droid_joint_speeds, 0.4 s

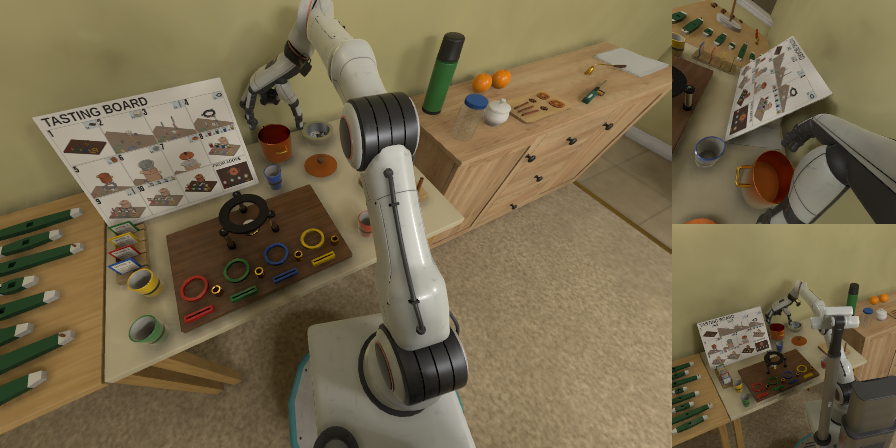R joints -6 44 50 10 91 -104, 754 206 131, 1 1 -100, 22 98 1, 122, tips 21 -5 176, 33 138 178, 9 138 178, -14 57 94, -30 56 85. Torso joints 358. Base. Camera 14 145 614, 57 -10 -82, -17 -99 0

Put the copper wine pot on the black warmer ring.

[-0.04, 0.18, -0.22, -0.01, 0.00, 0.05, 0.11, 0.000, 0.000, 0.000, 0.000, 0.000, 0.000, 0.000, 0.000, 0.000, 0.000, 0.000, 0.000, 0.000, 0.000, 0.000, 0.000, 0.000, 0.000, 0.000]
